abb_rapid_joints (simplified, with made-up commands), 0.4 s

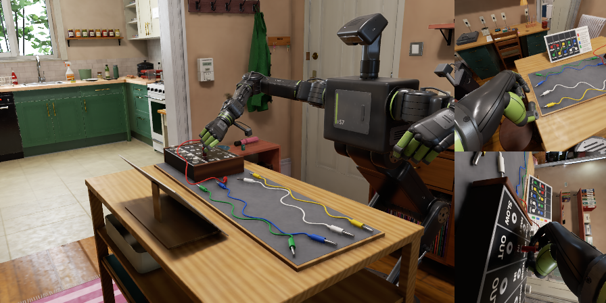R joints 108 64 -119 112 41 -25 7, 570 -254 88, 68 -23 -70, 44 89 13, 2, tips 14 34 106, 19 57 108, 7 45 63, -10 43 56, -22 42 51. L joints 93 97 -73 100 115 -67 15, 405 433 203, 4 -51 -86, -100 -3 -3, 12, tips 17 -28 106, 17 -67 108, 7 -44 74, -10 -40 66, -22 -39 59. Torso joints 335. Base. Camera 1120 924 450, -47 -84 -27, -87 49 -3
T_ROB_R: MoveAbsJ [108.4,64.2,-119.2,112.1,40.9,-24.9,6.8], v10, fine, tool0;
T_ROB_R: g_MoveTo 1.7;
T_ROB_R: Set_thumb [13.5,34.1,106.2];
T_ROB_R: Set_index [18.6,56.6,107.8];
T_ROB_R: Set_middle [6.7,45.0,62.9];
T_ROB_R: Set_ring [-10.4,42.5,55.9];
T_ROB_R: Set_little [-21.8,41.9,50.8];
T_ROB_L: MoveAbsJ [93.4,97.2,-72.9,99.9,115.5,-67.4,14.8], v10, fine, tool0;
T_ROB_L: g_MoveTo 12.3;
T_ROB_L: Set_thumb [17.4,-27.8,106.2];
T_ROB_L: Set_index [17.3,-66.6,107.8];
T_ROB_L: Set_middle [6.5,-43.5,74.0];
T_ROB_L: Set_ring [-9.6,-39.8,65.6];
T_ROB_L: Set_little [-21.7,-39.3,59.1];
Set_torso [335.2];
Set_base [0.0,0.0,0.0];

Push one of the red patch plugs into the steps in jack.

T_ROB_R: MoveAbsJ [105.7,63.4,-118.6,110.5,38.7,-24.0,8.2], v30, fine, tool0;
T_ROB_R: g_MoveTo 0.0;
T_ROB_R: Set_thumb [19.9,52.5,95.7];
T_ROB_R: Set_index [22.5,38.7,96.4];
T_ROB_R: Set_middle [6.7,44.5,63.2];
T_ROB_R: Set_ring [-10.5,42.2,56.1];
T_ROB_R: Set_little [-21.4,41.9,50.7];
T_ROB_L: MoveAbsJ [93.3,96.8,-72.9,99.6,115.4,-67.3,14.8], v10, fine, tool0;
T_ROB_L: g_MoveTo 12.4;
T_ROB_L: Set_thumb [17.3,-27.6,106.2];
T_ROB_L: Set_index [17.2,-66.6,107.8];
T_ROB_L: Set_middle [6.5,-43.7,73.4];
T_ROB_L: Set_little [-21.4,-39.4,58.4];
Set_base [0.0,-0.2,0.0];
